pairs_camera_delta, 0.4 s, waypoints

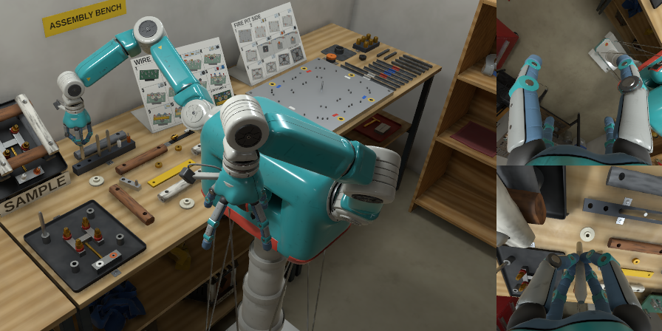R -557 -80 1753, -6 78 62, 98 -7 18, 5, tips 0 -9 123, 11 0 122, 0 10 123, -8 0 122. L -21 103 945, -7 79 61, -73 -46 51, 126, tips 0 73 123, 73 0 123, 0 -73 123, -73 0 123. Base. Camera 1240, 6 -79 -62

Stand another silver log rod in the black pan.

R: position x=+20 y=+88 z=-112 rotation rx=+0.5 ry=-10.3 rz=-8.4 grip=-5 thumb thumb_x=+0 thumb_y=+21 thumb_z=-14 index index_x=-29 index_y=+0 index_z=-22 middle middle_x=+0 middle_y=-31 middle_z=-24 ring ring_x=+28 ring_y=+0 ring_z=-23 | L: rotation rx=+0.1 ry=+0.0 rz=+0.0 | base forward=+0 left=+0 turn_left=+0.0
